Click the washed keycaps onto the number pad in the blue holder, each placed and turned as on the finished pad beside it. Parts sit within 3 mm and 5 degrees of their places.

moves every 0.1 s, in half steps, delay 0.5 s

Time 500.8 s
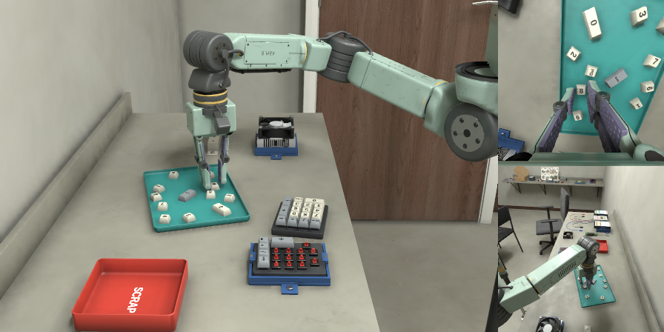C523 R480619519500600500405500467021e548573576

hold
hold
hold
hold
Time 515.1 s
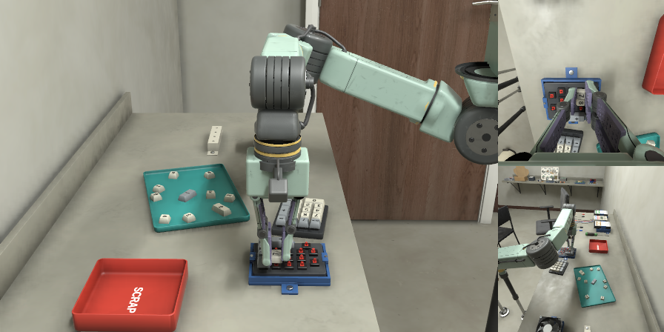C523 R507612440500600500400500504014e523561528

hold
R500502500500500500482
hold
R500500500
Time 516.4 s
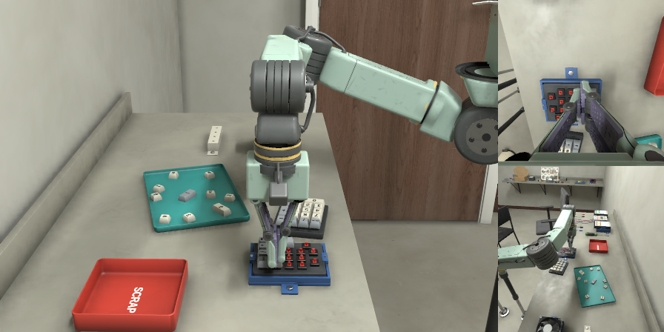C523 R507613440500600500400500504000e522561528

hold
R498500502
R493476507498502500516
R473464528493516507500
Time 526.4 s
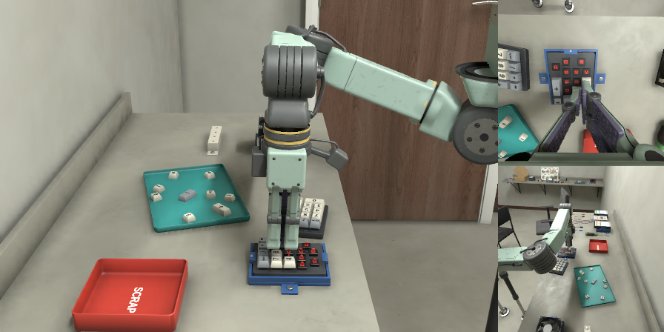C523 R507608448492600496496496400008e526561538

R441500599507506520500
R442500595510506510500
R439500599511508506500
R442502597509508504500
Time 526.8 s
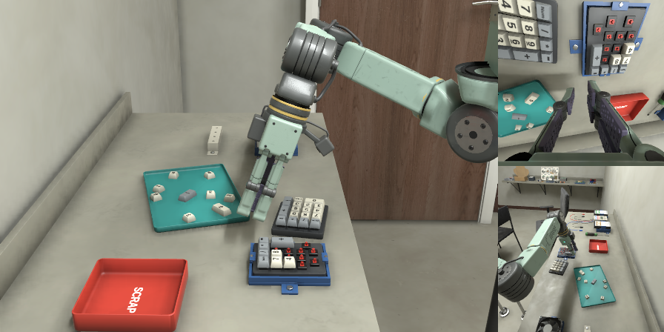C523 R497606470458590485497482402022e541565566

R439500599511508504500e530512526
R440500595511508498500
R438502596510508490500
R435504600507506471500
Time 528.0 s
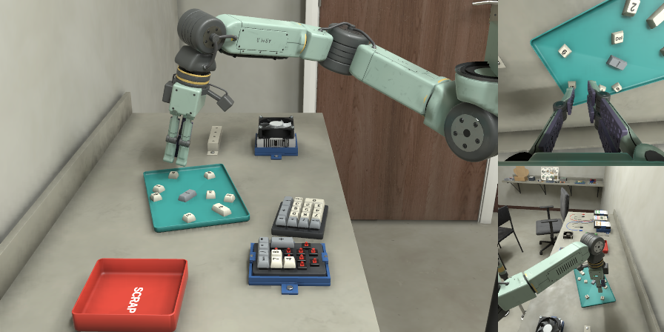C523 R460610530488599501484499401022e545569571

hold
hold
hold
hold
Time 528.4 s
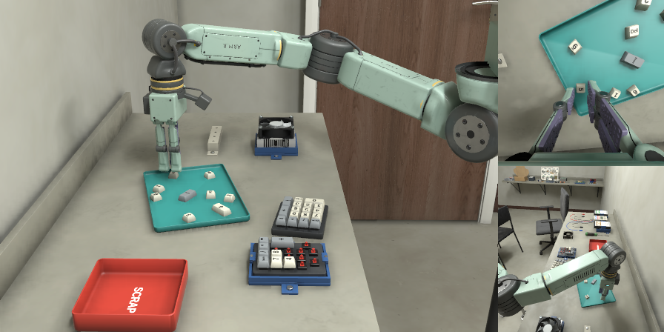C523 R458615533500600500484500401022e540571567

R500510500
R500520500
R500520500
R500514498
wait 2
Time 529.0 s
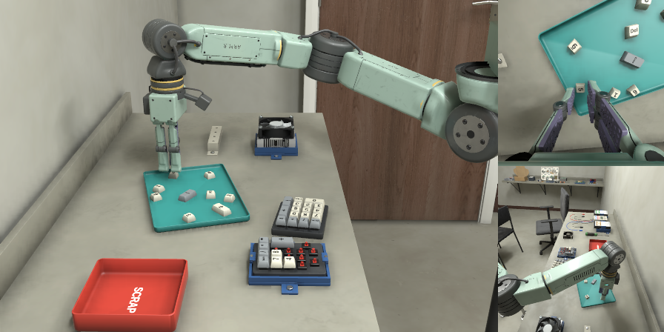C523 R458615532500600500484500401022e540571567

R500500500500500500488
hold
hold
hold
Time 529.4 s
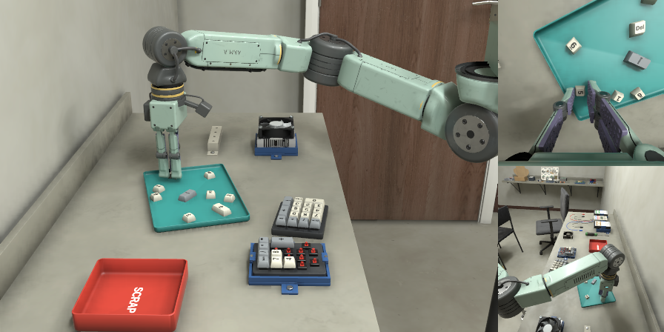C523 R458619532500600500484500401022e540573568

hold
hold
hold
hold
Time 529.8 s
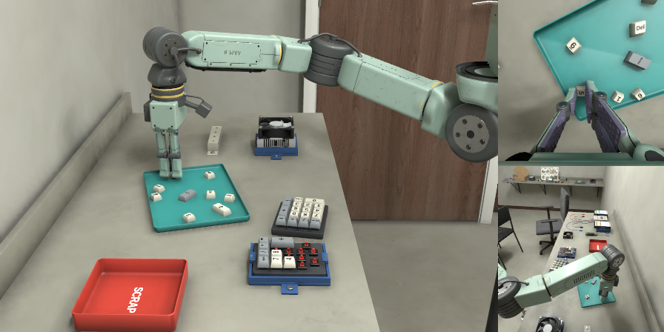C523 R458619532500600500484500401014e540573568

R502480498
R505458493500502500500
R522446469500510510500
R539448444502520525500
R554464425497530540500e554484549
R565480414491534551500e561494554
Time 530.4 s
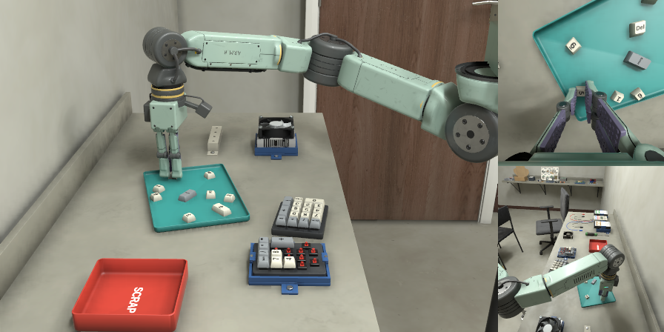C523 R458617532500600500484500401014e540572567

R570494407482540552500e556500547
R573496400473544548500e541500532
R574498396464544532500e514506513
R572500395459544513500
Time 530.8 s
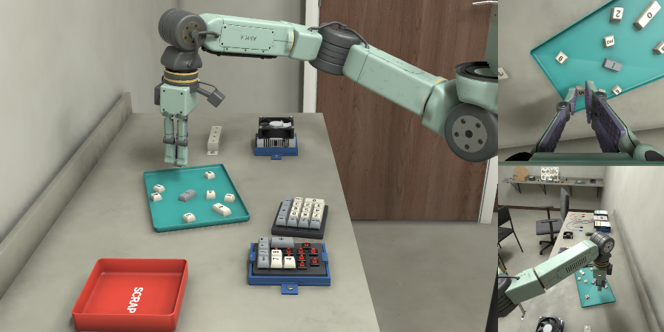C523 R466607521482598502471497404014e547566573

R568502397458542496500
R566502396459542489500
R568500395460544483500
R566500396464544477500
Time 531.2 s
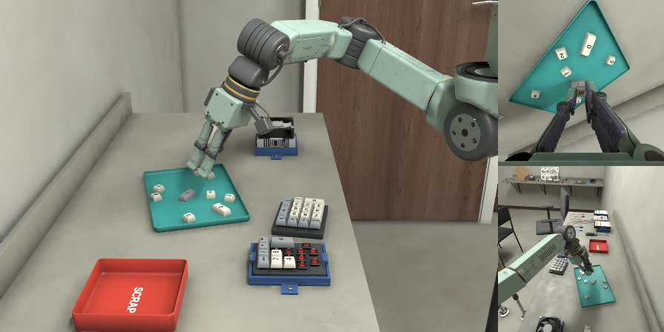C523 R481606500450587498448468421014e556566579

R564502396474546465500
R560504395487546449500
R552506404501544441500
R543510418512540445500
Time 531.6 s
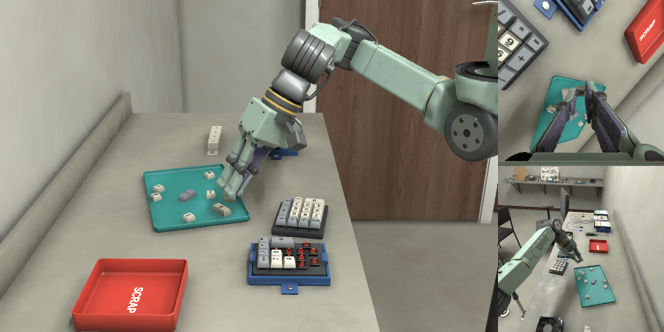C523 R495606478452587488426452453014e547565572

R532514437516532458500
R520518459511522476500
R512514480504512487500
hold
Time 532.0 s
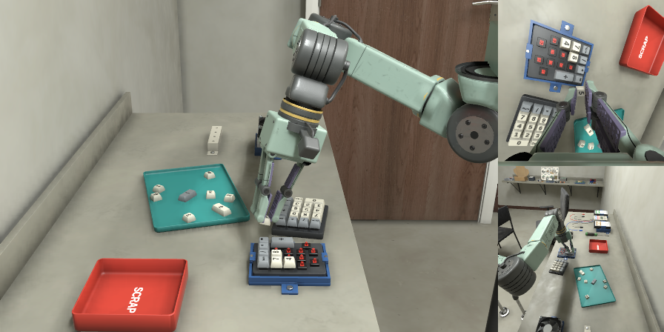C523 R507607456478597490404477487014e532559551

R500500500500500500500
hold
hold
R500508500
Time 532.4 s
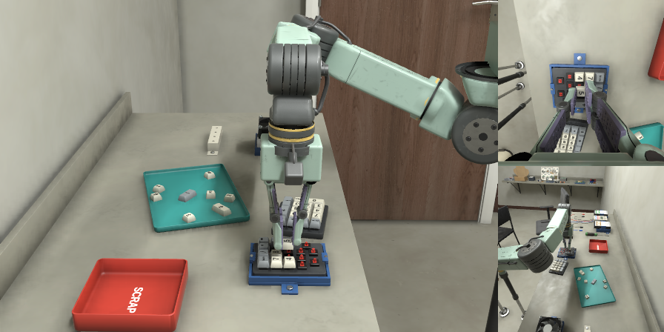C523 R512610446500600500400500504014e526558535

R500516500
R500516500
R500510500500500500510
R500504500500500500504
hold
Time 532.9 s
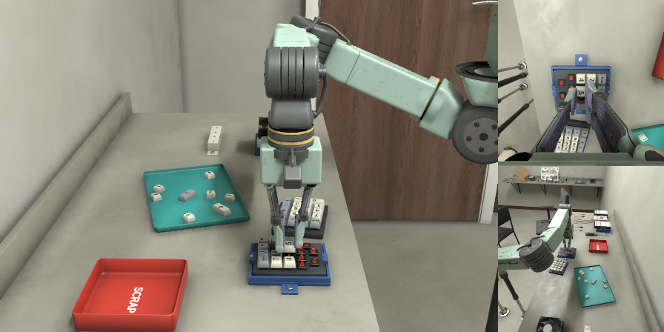C523 R512610446500600500400500504014e525558535

hold
hold
hold
R500500500500500500482
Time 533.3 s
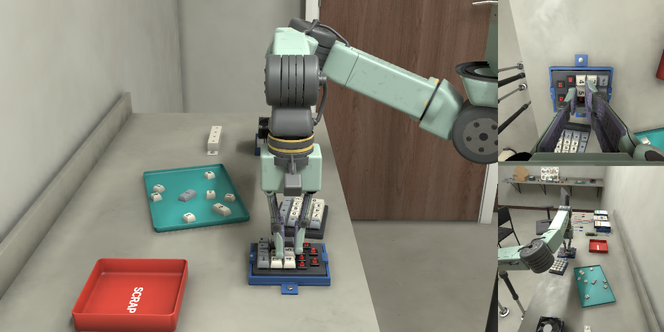C523 R512613446500600500400500504015e525559535

hold
R500500500
hold
hold
hold
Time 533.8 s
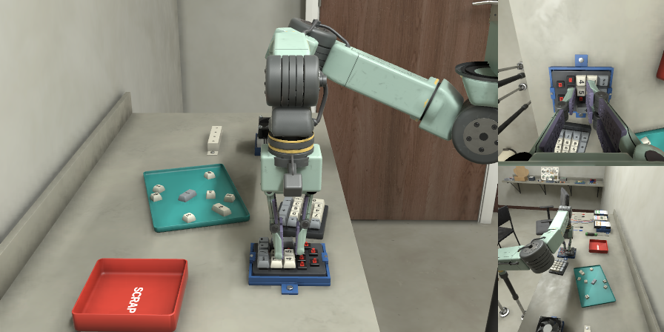C523 R512613446500600500400500504017e525559535

R500504500
R500514500
R500518500
R500526500
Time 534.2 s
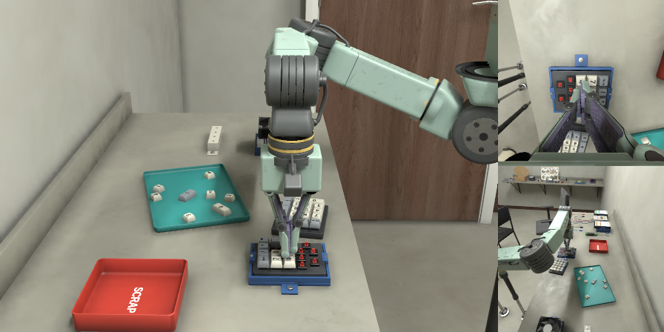C523 R512613446500600500400500504000e525559535

R500528500
hold
hold
R498500502
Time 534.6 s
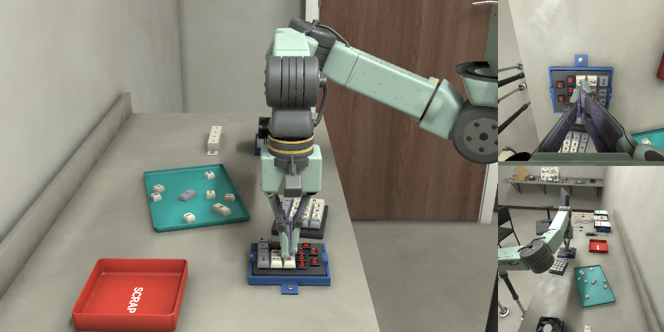C523 R512613446500600500400500504000e525559535

R496476509500500500516
R485464536496496509500
R477464569490490521500
R467480594486486534500e553512620
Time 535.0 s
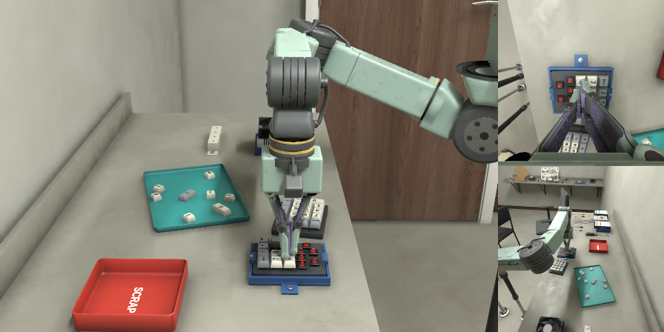C523 R512613446499600499400499504000e525559535

R462490605485484548500e572524637
R461494611492482555500e585528634
R462496609501480551500
R459498604512482535500
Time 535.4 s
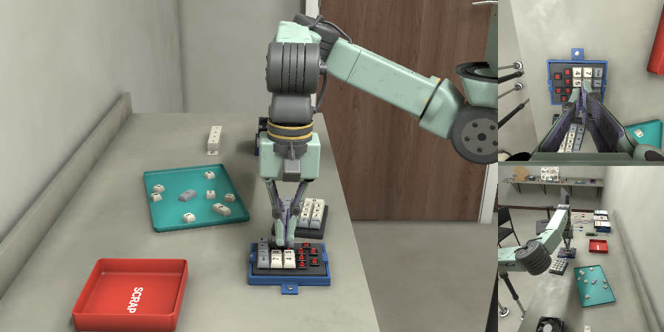C523 R509608453492600496400492501008e530558544

R456500606521484520500
R455500604524484511500
R455500604526484505500
R452500607527484499500
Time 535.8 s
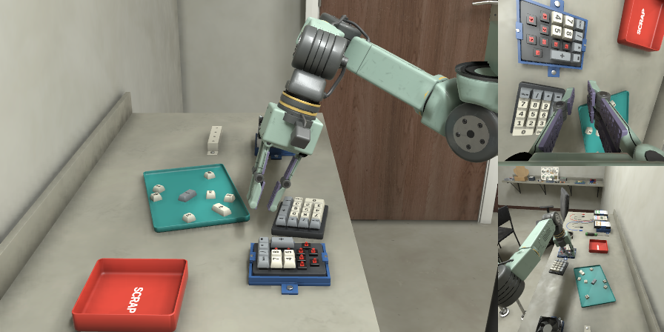C523 R502606477458590487411457489022e547564571

R452502607524482490500
R451506603521482473500
R449512602517482454500e478502488
R454522585508482445500
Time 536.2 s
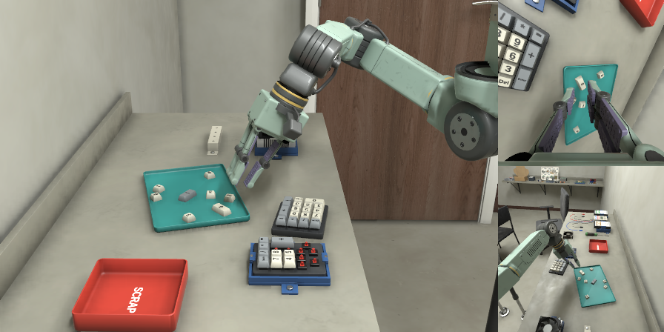C523 R493606499450587496418451470022e561567583

R463532568500484443500
R477534538497488459500
R489532516498492475500
R495522505
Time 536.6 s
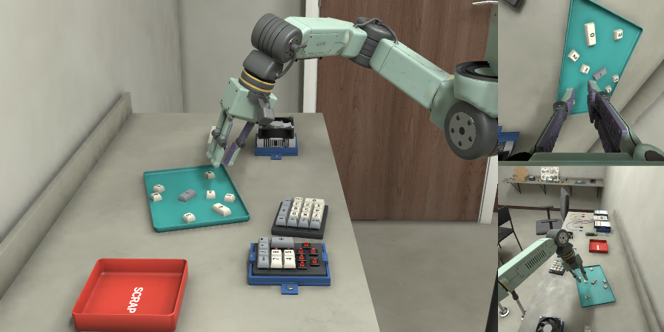C523 R483607522468595503416473453022e563568584

R498508502501498496500
hold
hold
hold
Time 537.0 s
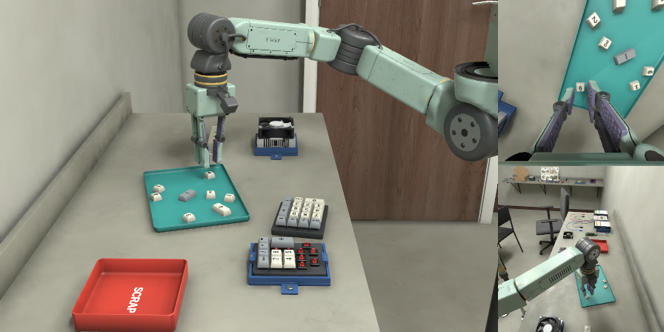C523 R477614532499600499416499445022e554571579

hold
hold
R500510498
R500518498
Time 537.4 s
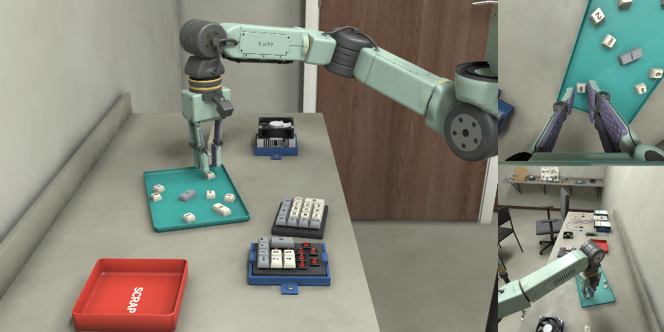C523 R477615532501600500417500445022e553571578

R500520498
R500514500
hold
R500502500
R500500500502500502488
hold
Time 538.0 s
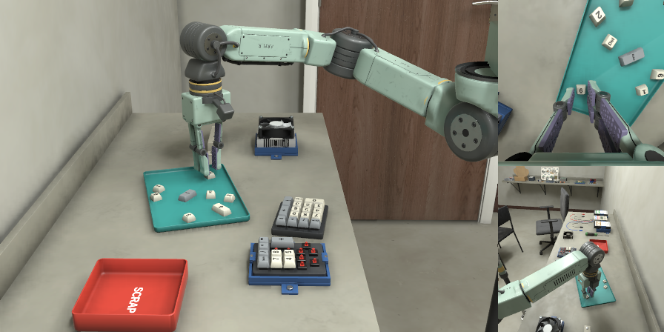C523 R477617532500600500417500445022e553572579

R500500500500500500500
hold
hold
hold
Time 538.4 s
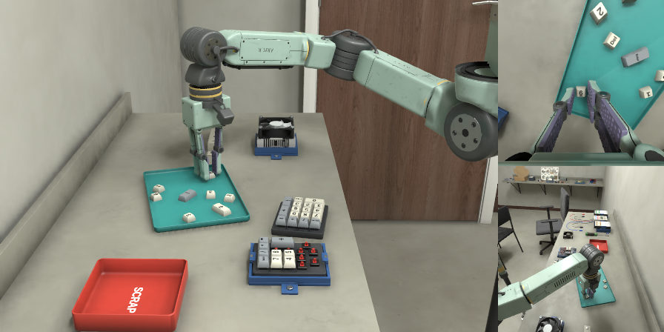C523 R477619532500600500417500445022e553573579

hold
hold
R500480498
R503460494500504502500
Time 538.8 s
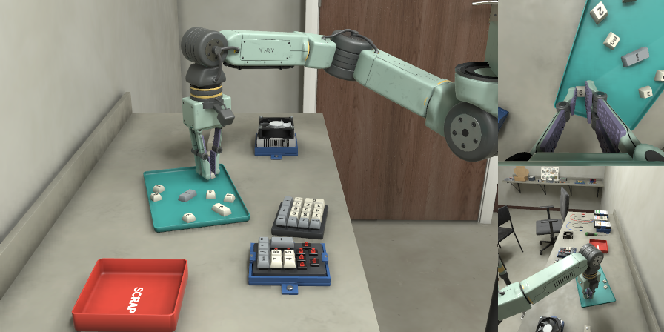C523 R477619532500600500417500445014e553573579

R515450474500516510500
R527450450500530522500
R540462424495546540500
R549476409488560553500
R554490402474568554500e546488525
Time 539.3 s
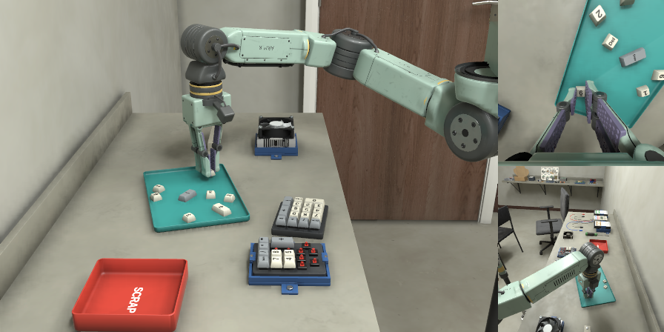C523 R477615532499600500416499446014e553571578

R553496402463570546500e524498515
R550500403453570526500
R547500401448570509500
R545500400446568494500
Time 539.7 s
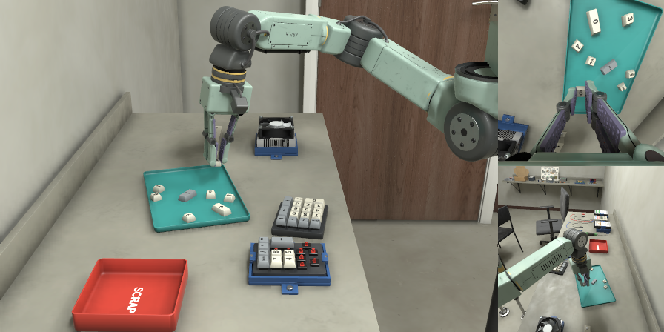C523 R485607517473596502407474475014e561564582

R545500400447568488500
R544500402451568481500
R545502400454570473500
R538502401466572461500e414502415
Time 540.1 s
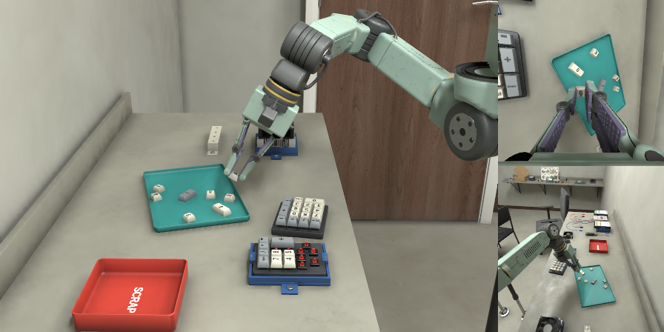C523 R495606496451587495417455534014e561562581

R537504399478576445500e402508393
R533510408495568440500e416492379
R526512425510558447500e438480383
R518514446513544464500
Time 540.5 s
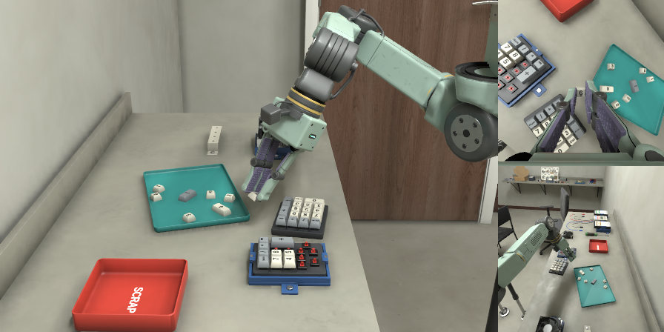C523 R504606475457589487443484581014e549558571

R510516467508530479500
R504512487504516491500
hold
R500500500
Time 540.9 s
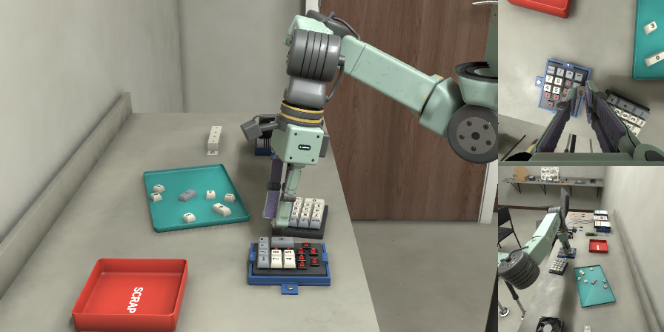C523 R511608455490599496489503599014e531557547

hold
R500500500
hold
hold
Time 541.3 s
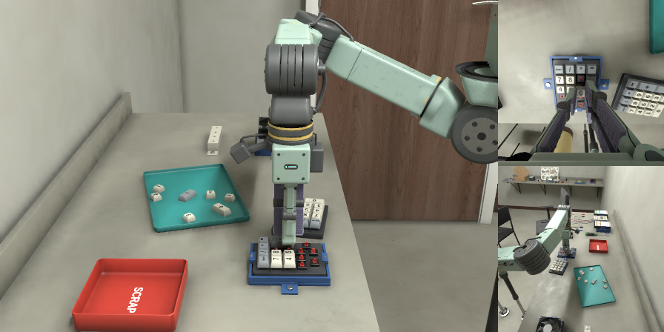C523 R512610451500600501504499600014e528556539

R500508500
R500514500
R500514500
R500510500500500500510
R500504500500500500504
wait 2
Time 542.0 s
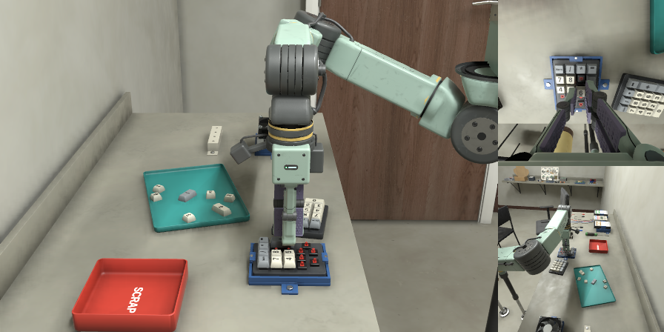C523 R512611451500600500504500600014e528557539

hold
hold
R500500500500500500482
hold
